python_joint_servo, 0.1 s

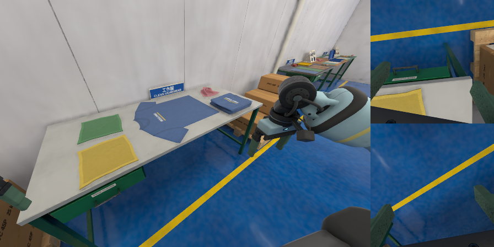R joints 87 71 -48 119 -87 111 -134, 396 -377 1061, 0 -1 -100, 0 100 -1, 110. L joints 93 72 -55 118 94 -108 46, 400 373 1059, 0 0 -100, 0 100 0, 110. Torso joints 455. Base. Head -15 35. Camera 169 -23 1387, 79 -21 -57, -26 -97 0
right.servo_j([1.522, 1.238, -0.840, 2.073, -1.526, 1.939, -2.347])
right.gripper.move(0.110)
left.servo_j([1.622, 1.249, -0.965, 2.063, 1.634, -1.891, 0.795])
left.gripper.move(0.110)
torso.move(0.455)
base.move(0.000, 0.000, 0.000)
head.move(-0.262, 0.610)

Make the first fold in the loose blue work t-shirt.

right.servo_j([1.522, 1.238, -0.840, 2.070, -1.526, 1.939, -2.350])
left.servo_j([1.624, 1.245, -0.965, 2.062, 1.634, -1.893, 0.798])
base.move(0.017, -0.021, 0.015)
